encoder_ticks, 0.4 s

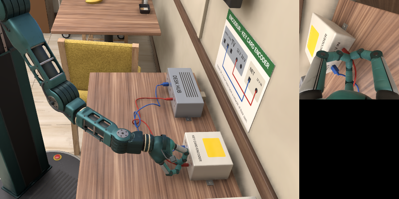R joints 5 29 56 86 -37 89, 711 71 42, 60 35 -72, -59 -41 -69, 1, tips 0 -5 133, 9 5 138, -9 5 138. Torso joints 661. Base. Camera 887 -582 855, -35 70 -62, 87 49 7
2103,2378,2689,3021,1626,3056,1,0,-5,133,9,5,138,-9,5,138,661,0,0,2048

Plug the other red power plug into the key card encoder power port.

2099,2400,2614,3179,1622,2898,0,0,2,128,-11,-7,120,10,-6,121,662,0,0,2048
